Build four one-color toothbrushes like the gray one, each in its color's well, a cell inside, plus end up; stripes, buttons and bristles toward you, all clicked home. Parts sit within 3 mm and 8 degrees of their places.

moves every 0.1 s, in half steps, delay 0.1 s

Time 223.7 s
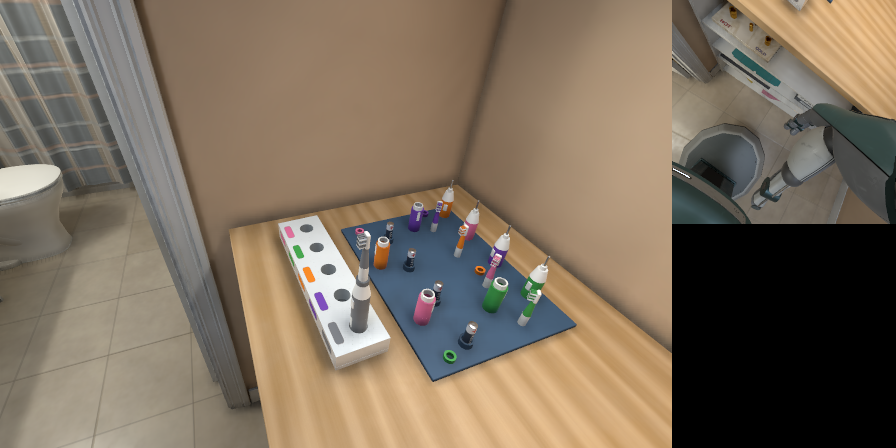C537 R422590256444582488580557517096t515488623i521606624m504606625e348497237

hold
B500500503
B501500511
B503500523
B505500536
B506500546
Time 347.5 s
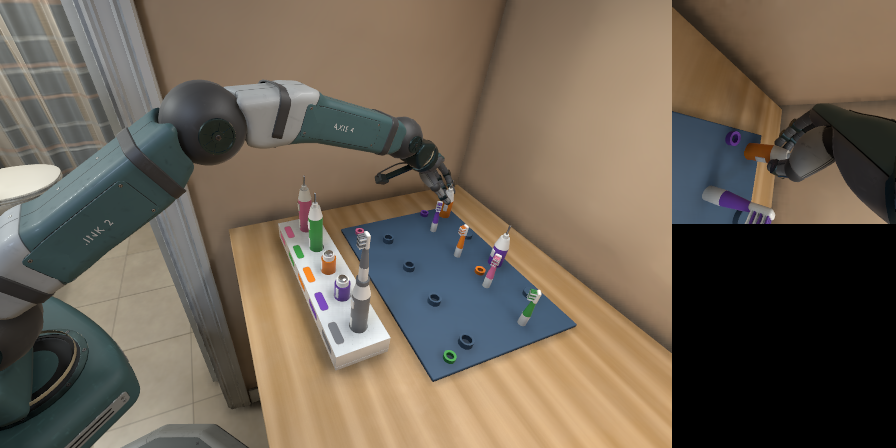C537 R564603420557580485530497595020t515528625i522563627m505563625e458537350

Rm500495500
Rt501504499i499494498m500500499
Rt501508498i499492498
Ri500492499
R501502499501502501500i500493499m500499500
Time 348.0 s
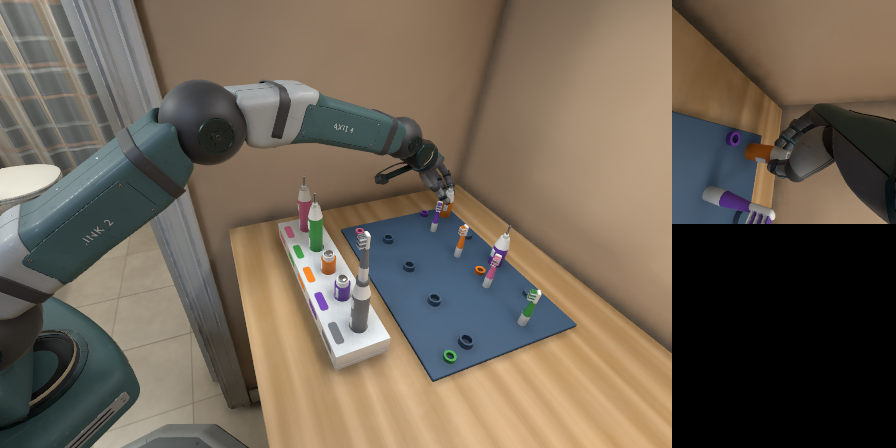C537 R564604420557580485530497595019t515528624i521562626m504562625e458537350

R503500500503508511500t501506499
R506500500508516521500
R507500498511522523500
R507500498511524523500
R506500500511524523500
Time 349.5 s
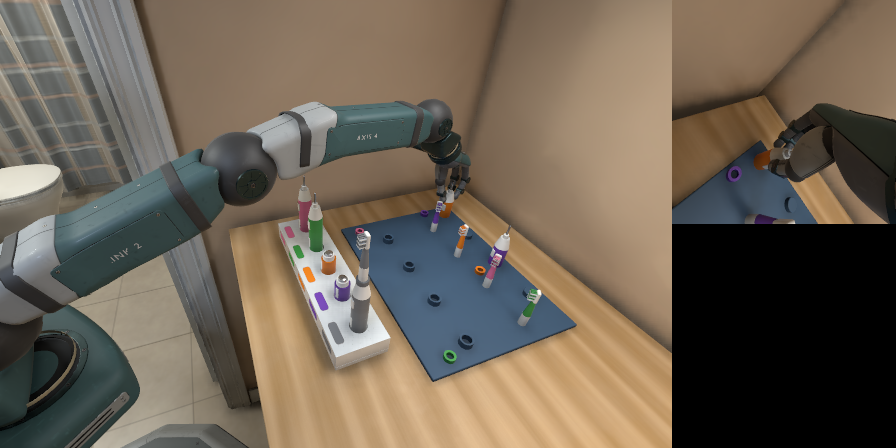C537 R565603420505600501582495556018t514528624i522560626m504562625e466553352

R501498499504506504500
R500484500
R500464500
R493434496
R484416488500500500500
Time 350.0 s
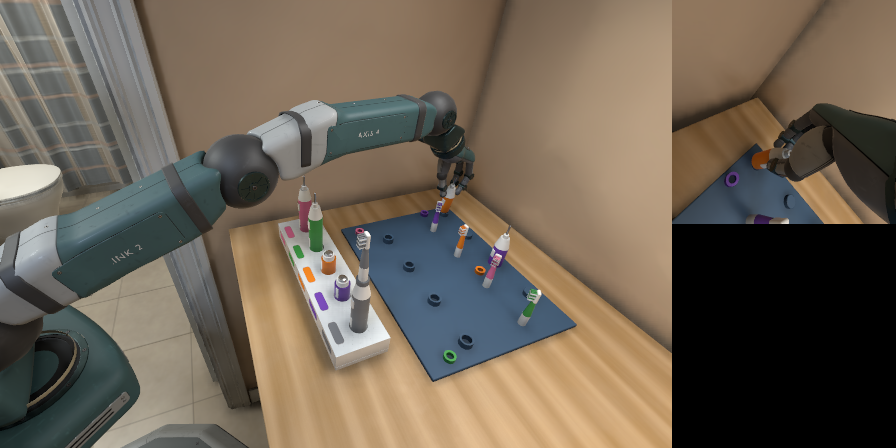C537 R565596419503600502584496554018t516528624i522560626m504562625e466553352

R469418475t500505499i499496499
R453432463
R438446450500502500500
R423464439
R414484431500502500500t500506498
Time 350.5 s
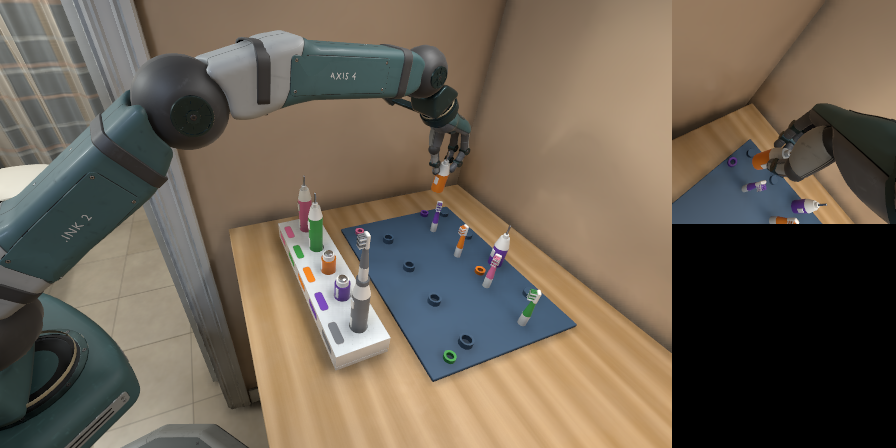C537 R551579408504600503585495553018t516528624i521561626m504562625e451523341

R411498429499502501500i500495498
R411506429
R411508429497504503500t500506499m500498499
R411508429500504503500
R411510429499504501500
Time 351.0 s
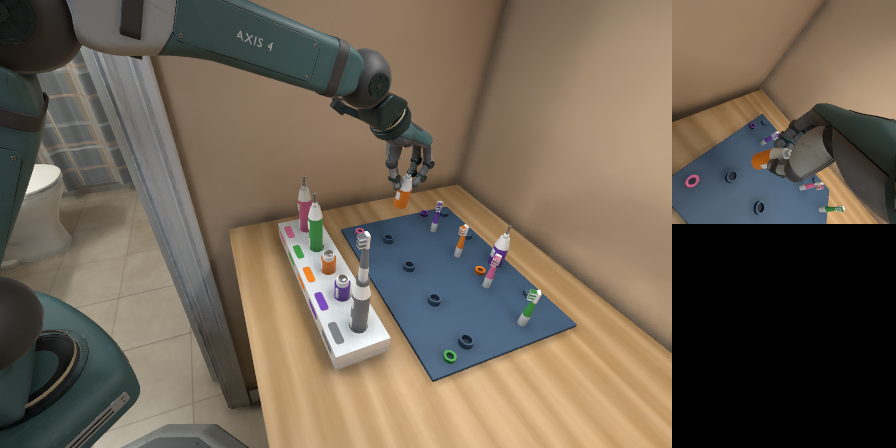C537 R527579389505600503586494551018t515528624i521560626m504562625e429503326

R414510429497504503500
R414510429497504503500
R414510429499504501500
R414510431499504501500
R427508441497504503500
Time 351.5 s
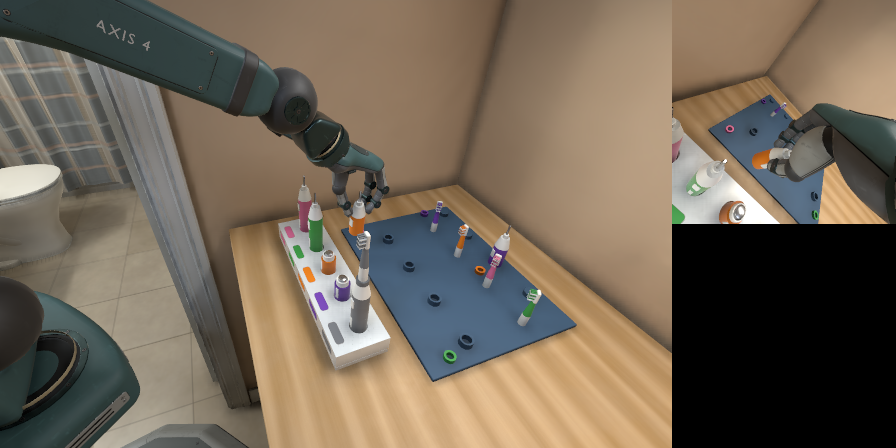C537 R504582369505600503588494547018t515528624i521560626m504562625e406496313

R445506454499504504500
R467504471
R487502488
R500502497499500501500
hold
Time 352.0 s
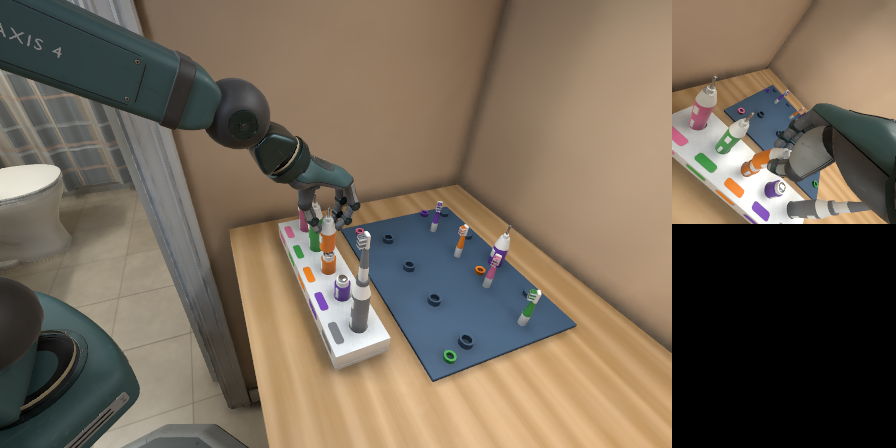C537 R496583362504600502589496546018t515528624i521560626m504562625e398495308

hold
hold
R499498501493492499500
R497498503489484498500
R497500503486480495500t499506498i500496499
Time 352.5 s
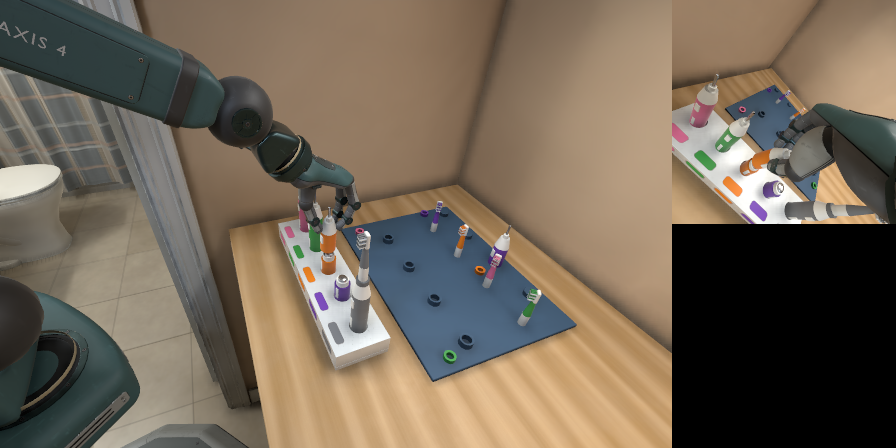C537 R496582363505600498586497551018t515528624i521560626m504562625e399495308

R499500501484478497500
R500498503484478497500
R499498504488482495500
R499500501493488496500
hold
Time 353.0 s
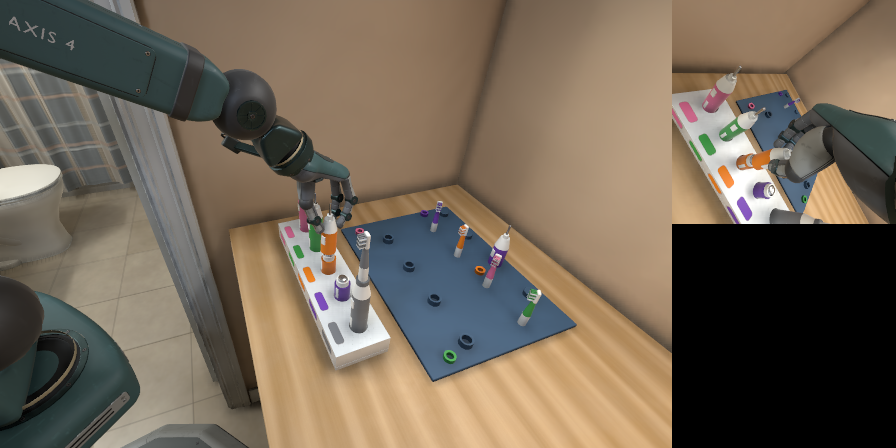C537 R496582363510599487576501565018t514529624i522560626m504562625e399495309

hold
R499500499511512499500
R499498499520522499500
R500500497515518498500
R501508499
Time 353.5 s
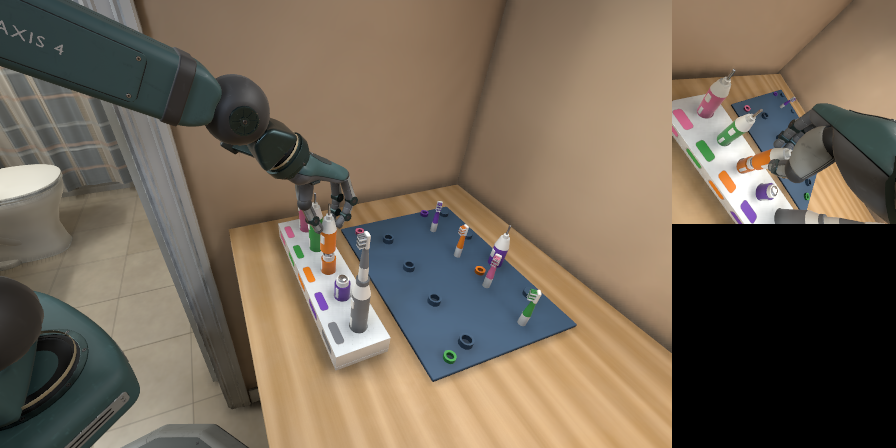C537 R496582363510599495582494557018t514529624i522560626m504562625e398495308

R500514500t501506499i499496499
R500518500
R499518501
R500514503
R500510503500500500500
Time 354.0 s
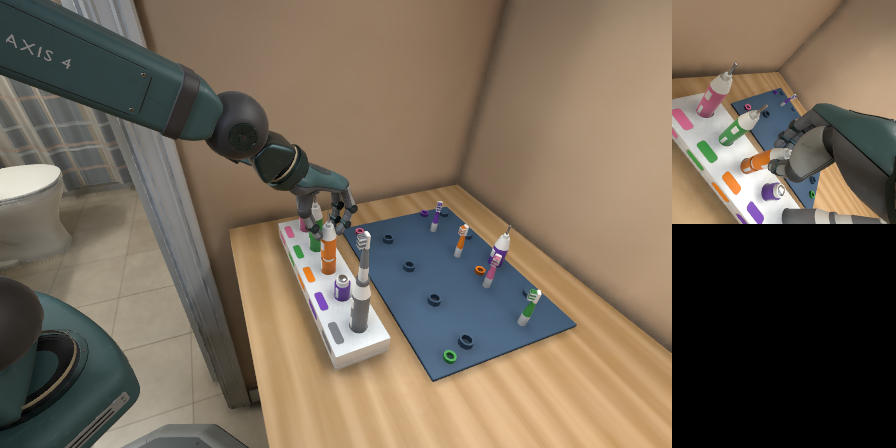C537 R496586363510599496582494556018t514529624i521560626m504562625e399495309

R500508503
R501504501507510504500
R501498501516522509500
R501498499520528510500
R503498497520528510500
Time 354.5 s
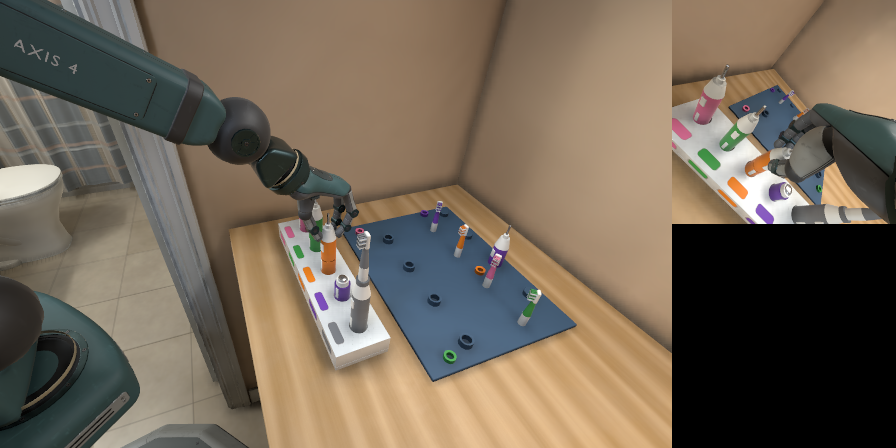C537 R496587364505600504589494544018t514529624i521560626m504562625e400495309

R504500496520528507500
R503500497520526507500
R500500497512516505500
R500500497504506501500
hold
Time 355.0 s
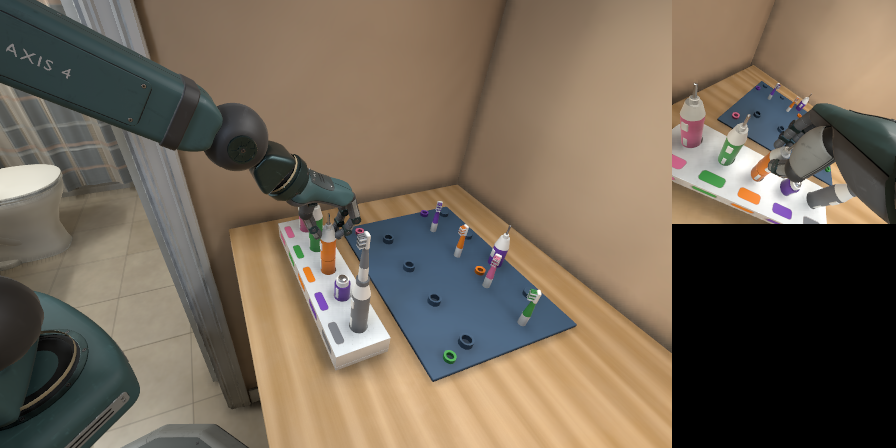C537 R496587363501599517596494527017t514529624i521560626m504562625e399495309

hold
R501506501t502509498i500495499m500497499
R500512500t503518495i499489496m500494497
R499514501t504528490i499483493m500491496
R499518501t503530488i499481492m500490496
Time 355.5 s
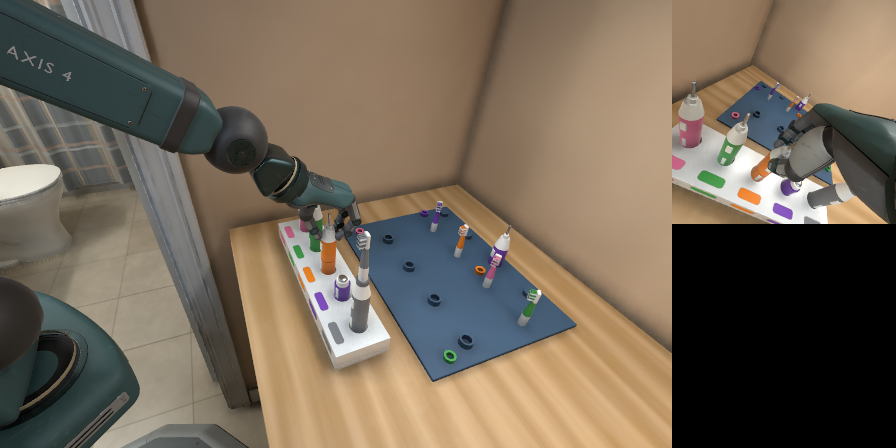C537 R496588363502599517596494527015t515530624i521559626m504561624e400495309

R500524500m501490496
R499528499t503529489
R497530500i496481492m501490497
R499534501
hold
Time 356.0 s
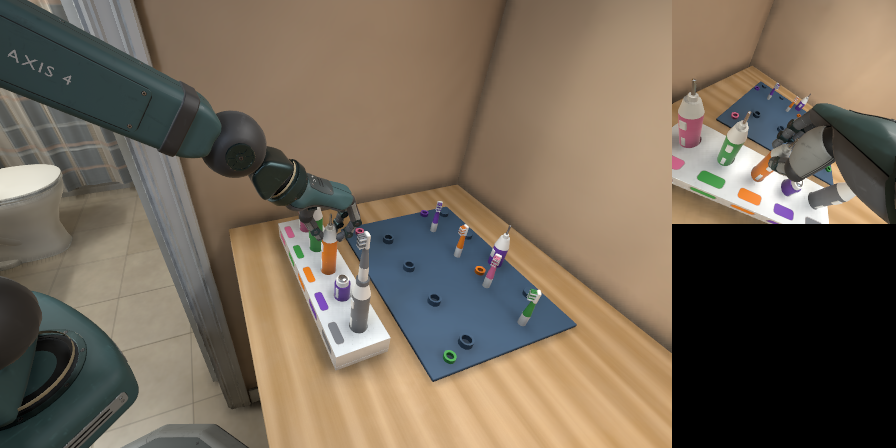C537 R496588363503598518596492526014t515532623i523559626m504563624e400495309

hold
R499524499t503524491i498482492m501491497
R499514499t502518494i498486494m501493498
R500506500t502514496i498488496m501494499
R499498501497498503500t501511497i498491497m501495499
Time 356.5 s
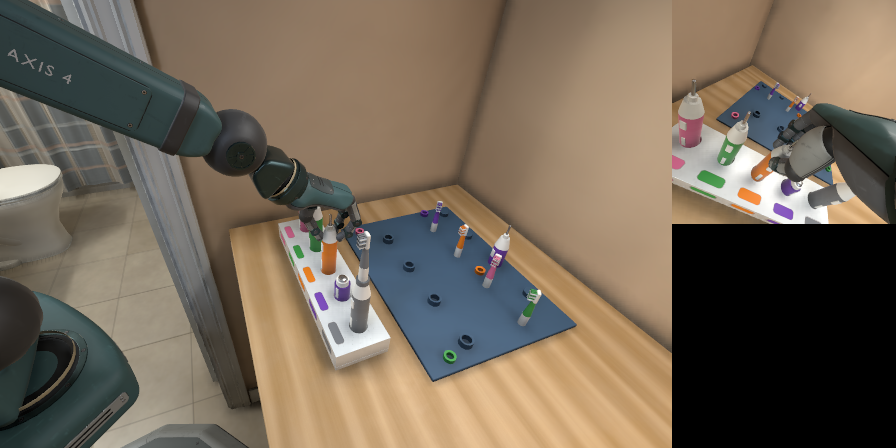C537 R496588363502599517596494527015t515531623i522559626m504563625e400495309

R497496503490488499500t501509498i499492497m500496499
R499498504486480495500t501509498i499493497m500497499
R499498504488484495500t501508498i499494498
Rt502507499i499495499m501498500
hold
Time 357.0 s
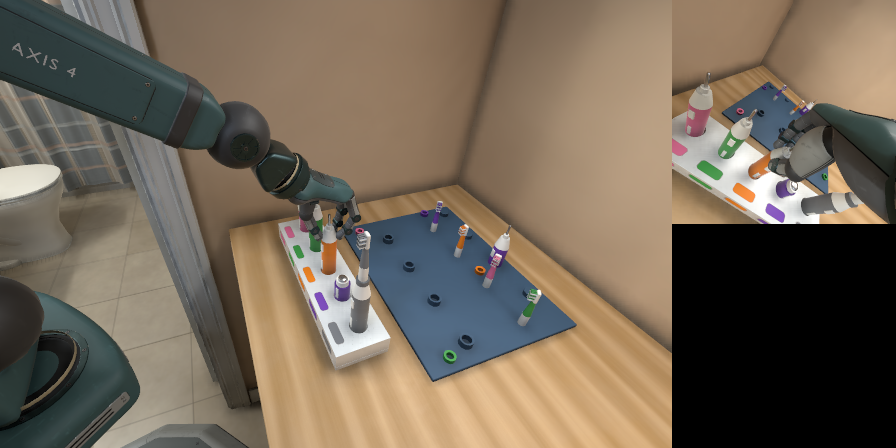C537 R496588363503600509593494537016t514530624i522559626m504563625e400495309

R500500500t501506499i499495499
hold
Rt500505499i500497499
Rt500502499i500498499m500499499
Rt501500500i500501500m500501500
Rt500498500i500502500m500503500
Rt500496500i500505500m500505500
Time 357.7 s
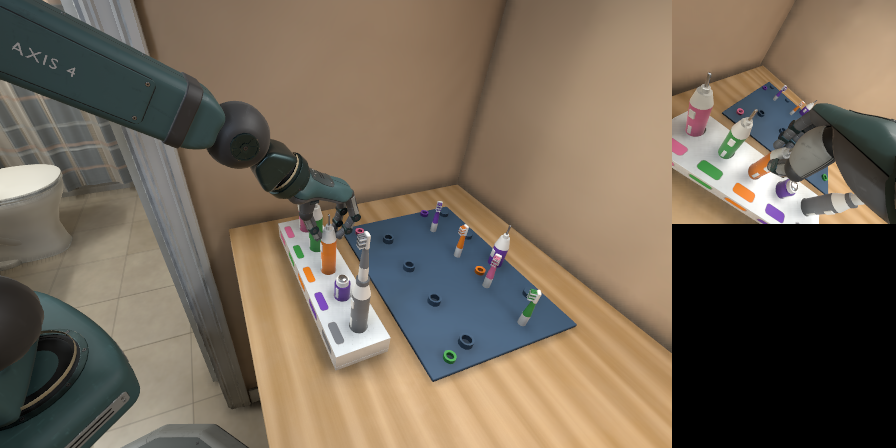C537 R496588363503600509593494537019t515528625i521560626m504564625e400495309

Rt500491500i500514499m500509500
Rt500494500i500511500m500506500
Rt500498500i500507500
Ri500501500
R500486500
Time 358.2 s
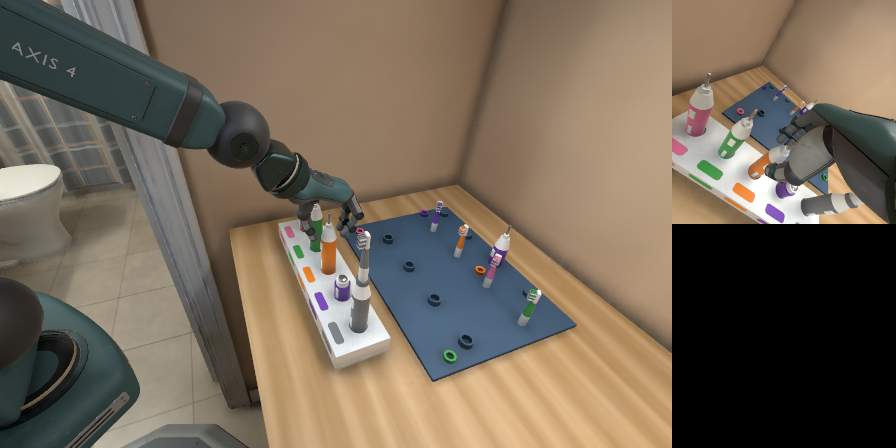C537 R496588363503600509593494537035t515522625i521572626m504571625e400495309

R500464500t500501500i500499500m500499500
R509436502501502501500
R521412503503508503500
R546416506507514504500
R573440511510518504500
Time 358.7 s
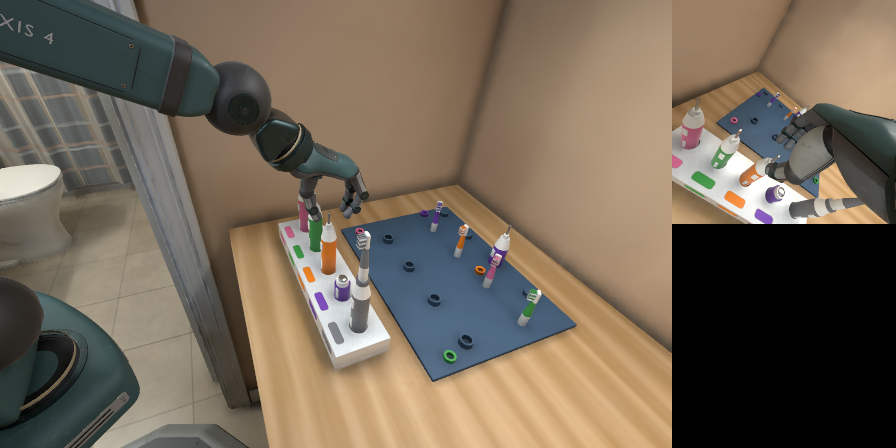C537 R499572364502599511594495534033t515523625i521571626m504571625e398495308

R596476516512522505500
R607506515514526505500
R608522513517528505500
R610528512519528503500
R608532511520528502500
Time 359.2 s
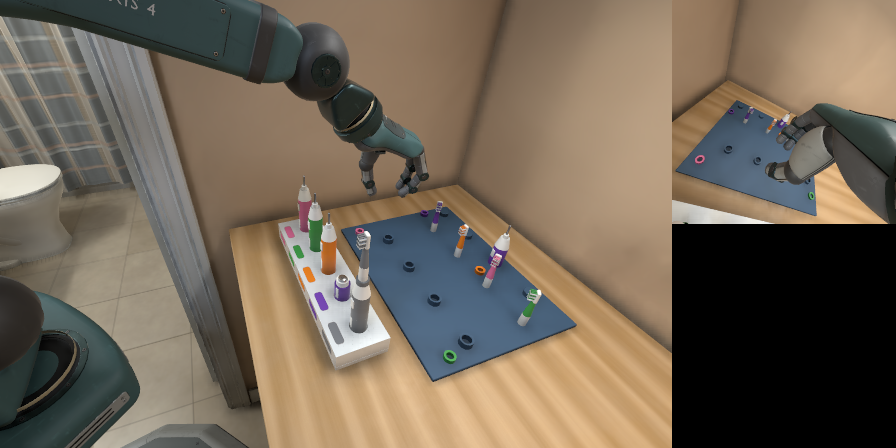C537 R522569369500598522599497514033t515523625i521571626m504571625e416497316

R610534509521528500500
R608532508523528499500
R608532508523528499500
R608532508522526496500
R608534508521524495500
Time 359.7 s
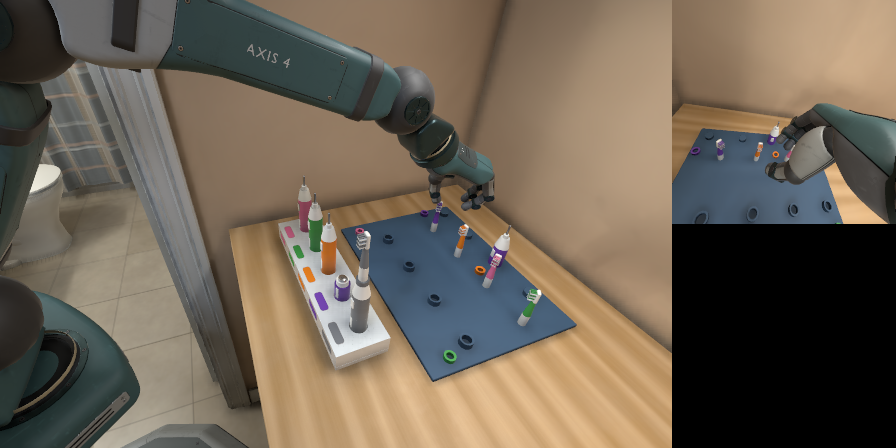C537 R554577374507591541599500485033t515523625i521571626m504571625e444510325

R604538510521522495500
R601542510519520493500
R580546507515514495500
R550550501510510495500
R523536499
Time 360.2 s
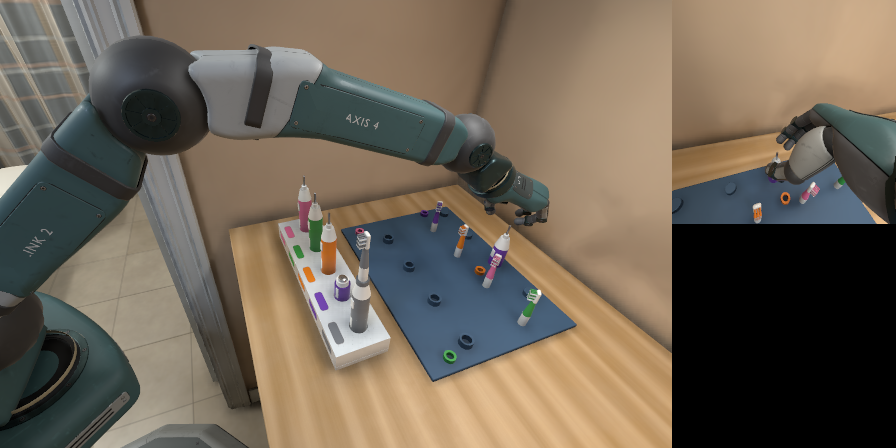C537 R579588377517583553595501468033t515523625i521571626m504571625e461526329

R507516498
hold
R500500500
hold
R500510500
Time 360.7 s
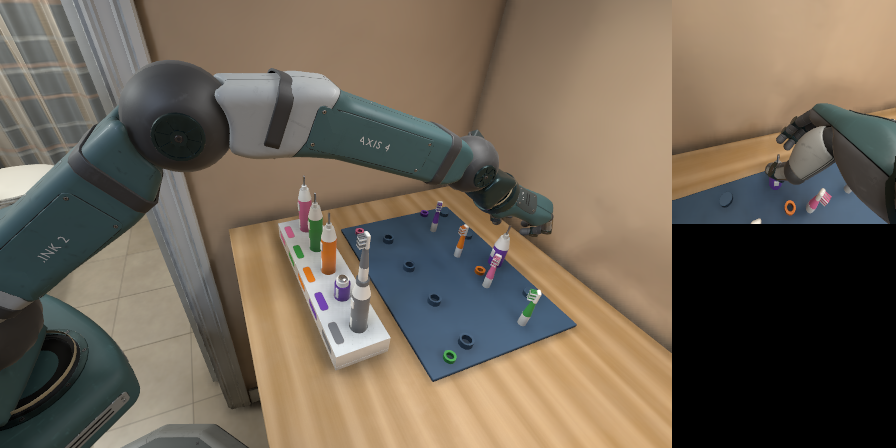C537 R581591377519582554595500467033t515523625i521571626m504571625e462528329

R500524500
R500538500
R500548500t500502500i500497500m500498500
R499544499t500505500i500494500m500495500
R500532500t500505500i500494500m500495500
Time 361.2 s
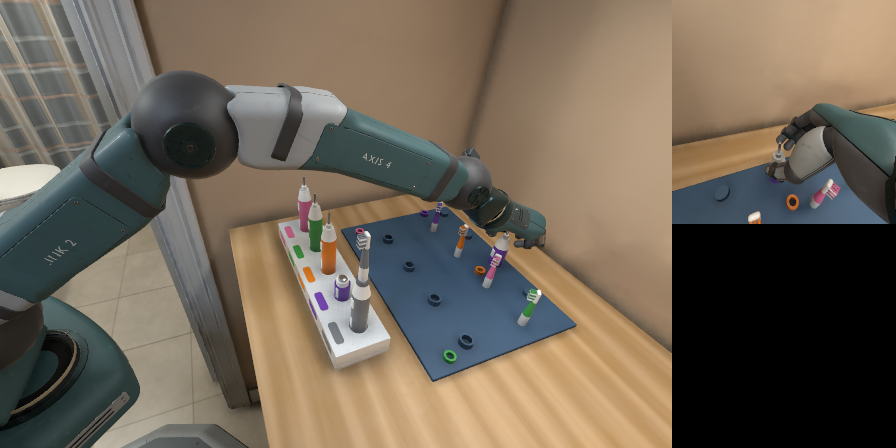C537 R581601377519582554595500467029t515525625i521568626m504569625e464530330

R500518500t500505500i500493500m500495500
Rt500505500i500493500m500495500
Rt500505500i500493500m500495500
Rt500502499i500497499m500499499
Rt500506498i499496498m500499499
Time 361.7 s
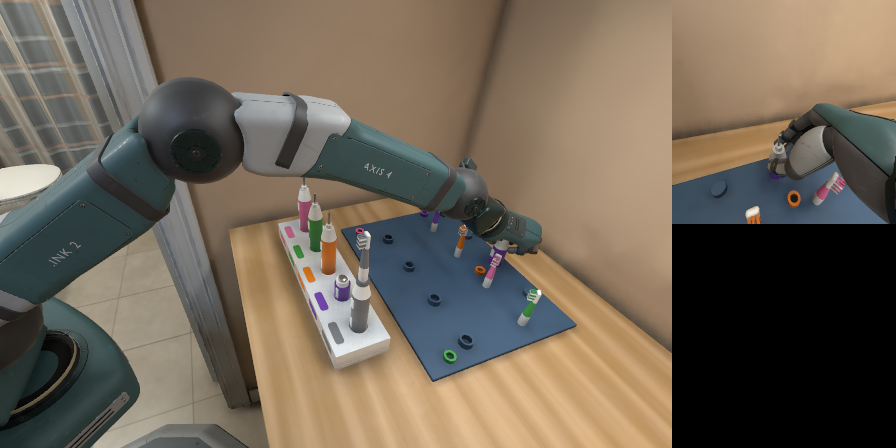C537 R581603377519582554595500467019t515528625i522561626m504563626e465531330

hold
Rt500507499i499496499m500497500
Rt500506499
R501500501493494502500m500497499
R503500503482486505500
